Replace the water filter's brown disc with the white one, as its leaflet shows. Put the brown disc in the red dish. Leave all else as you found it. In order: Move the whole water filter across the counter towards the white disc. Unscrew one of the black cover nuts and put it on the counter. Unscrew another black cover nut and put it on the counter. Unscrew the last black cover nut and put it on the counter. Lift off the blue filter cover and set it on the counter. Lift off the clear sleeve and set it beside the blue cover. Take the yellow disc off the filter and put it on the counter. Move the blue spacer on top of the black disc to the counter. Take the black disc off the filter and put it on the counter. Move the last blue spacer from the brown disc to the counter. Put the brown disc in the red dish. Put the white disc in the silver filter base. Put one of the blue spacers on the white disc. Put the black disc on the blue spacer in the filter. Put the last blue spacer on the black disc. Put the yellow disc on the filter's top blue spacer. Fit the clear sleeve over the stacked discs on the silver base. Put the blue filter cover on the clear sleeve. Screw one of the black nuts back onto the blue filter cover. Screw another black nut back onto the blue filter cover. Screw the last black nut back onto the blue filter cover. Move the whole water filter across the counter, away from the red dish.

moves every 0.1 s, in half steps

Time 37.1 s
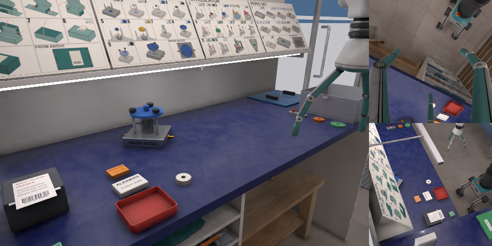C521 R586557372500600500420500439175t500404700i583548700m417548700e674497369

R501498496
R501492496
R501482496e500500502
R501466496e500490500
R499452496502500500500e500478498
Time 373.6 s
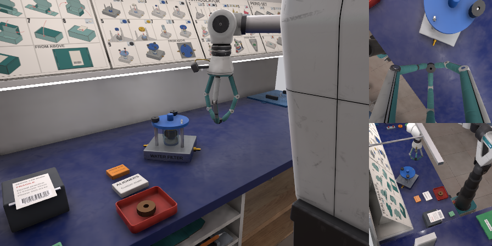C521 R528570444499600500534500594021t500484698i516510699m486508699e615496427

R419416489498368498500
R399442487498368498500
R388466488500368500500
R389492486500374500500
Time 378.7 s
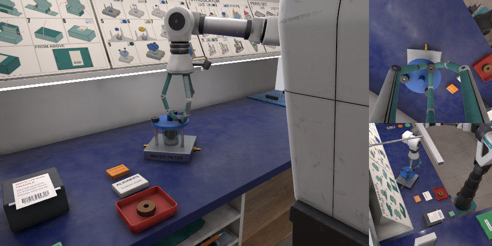C521 R497568441500600500433500425021t500484699i516509699m486509699e585504431

R502500500500650500500
R502500500500642500500
R502500498500600500500
R500500498500554500500i481492493m514490494
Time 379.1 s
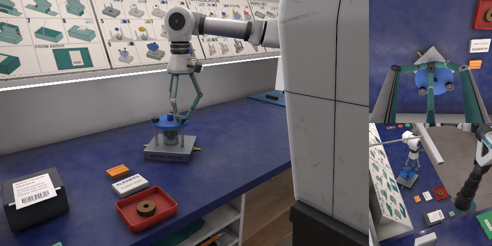C521 R498568442500600500400500490021t500484699i517509699m487509699e585506431

hold
hold
hold
R501500496500498500500t500508498i486494495m511493496
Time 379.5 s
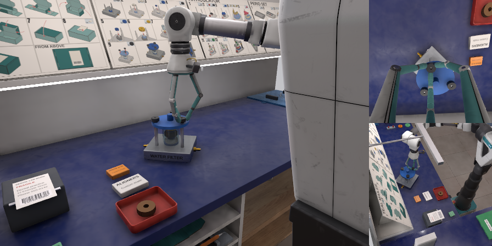C521 R498568442500600500400500494021t500484699i516509699m487508699e585506431

R499500496500492500500t500503499i495498499m504498499
R499500496500478500500t500499500i501500500m499500500
R499500496500458500500t500499500i501501500m499501500
R499500496500420500500t500498500i502501500m499501500
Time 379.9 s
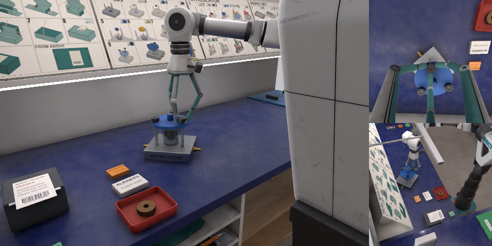C521 R497568441500600500402500479025t500482699i518511699m484509699e585506431

R501498496500386500500t500498500i502501500m499501500
R501498496500362500500t500496500i503501500m498502500
R501496496500354500500m498501500
R499498496500350500500t500497500i501500500m497502500
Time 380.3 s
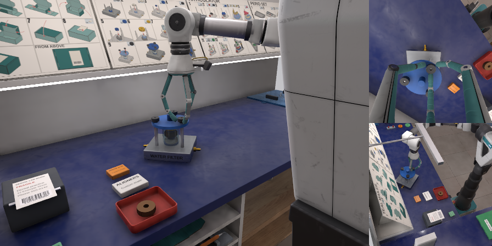C521 R498568441500600499447500415032t500478699i521512699m482511699e586504431

R499496496502350500500
R498498498502350500500m498501500e504482503
R500496498500350500500
R500498498500350500500t500499500m499500500
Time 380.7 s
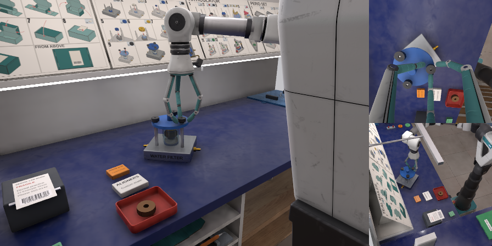C521 R498568441500600500533500406034t500477699i521512699m480512699e586502432

R501498496500350500500
R499498496500350500500
R499496496500350500500
R499496496500352500500
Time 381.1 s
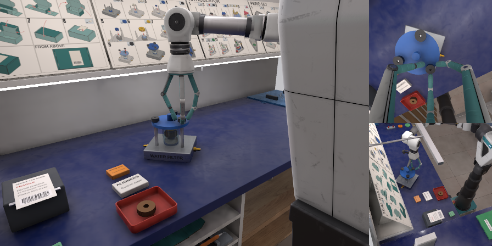C521 R497568441500600500594500467035t500476699i521512699m480512699e586500432

R500498498500352500500
R500498498500350500500
R498498498500350500500
R499496496500350500500
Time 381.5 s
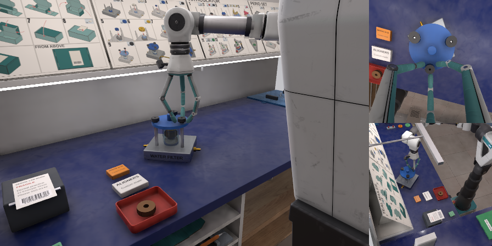C521 R498568441500600500585500553035t500476699i521512699m480512699e586499432

R499498496500350500500
R501498496500350500500
R501498496500350500500
R501496496500350500500
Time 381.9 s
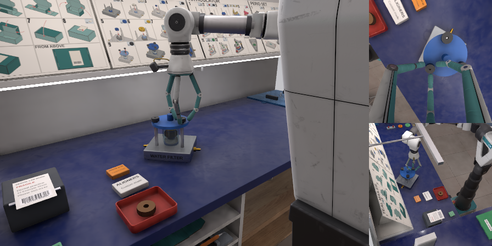C521 R498568441500600500512500599035t500476699i521512699m480512699e586499432

R499496496500350500500
R498498498500352500500
R498498498500360500500
R500498498500400500500
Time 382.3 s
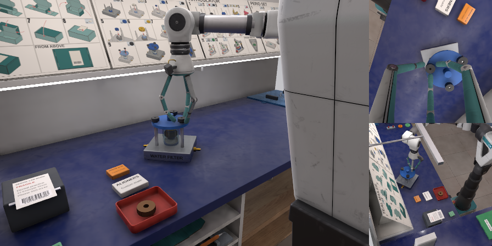C521 R497568441500600500433500574035t500476699i521512699m480512699e586498432

hold
R501498496500484500500
hold
hold
R498496498500502500500t500502500i499500500m502499500
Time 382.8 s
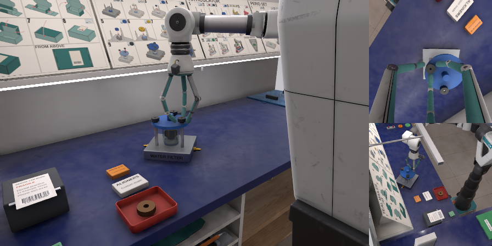C521 R498568441500600500423500564035t500476699i521512699m480512699e586498432

R498496498500506500500t500504500i497498500m504497500
R498496498500510500500
R499498496500512500500t500504500i497498500m504498500
R501498496500512500500t500504500i497498500m504498500
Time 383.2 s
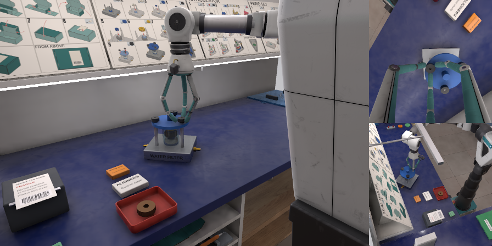C521 R497568441500600500426500567027t500480699i518510699m484509699e586498432

R501498496500520500500t500504500i497499500m504498500
R500498498500558500500t500499500i497499501m500499500
R498498498500602500500t500503499i496498499m504497498e500498500
R498498498500634500500t500508497i490494496m511494496
